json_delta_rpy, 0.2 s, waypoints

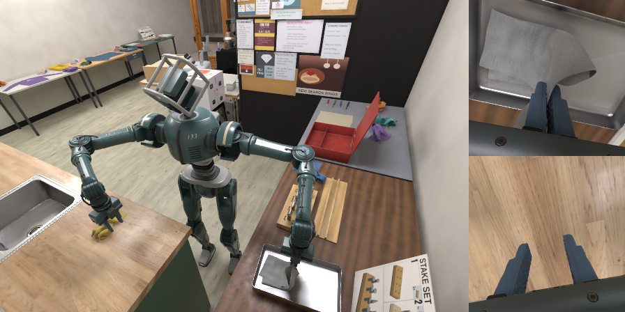R 478 -177 220, 0 0 -100, -99 14 0, 40. L 373 568 135, 1 -2 -100, 2 100 -2, 4. Base. Camera 844 551 1005, -74 -30 -61, -33 94 -7

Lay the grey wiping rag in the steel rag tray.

{"right": {"position": {"x": 0.0, "y": 0.1, "z": 0.1}}, "left": {"position": {"x": 0.2, "y": 21.2, "z": -21.0}, "rotation": {"roll": -0.3, "pitch": 0.1, "yaw": 0.0}, "grip": 0.00}}
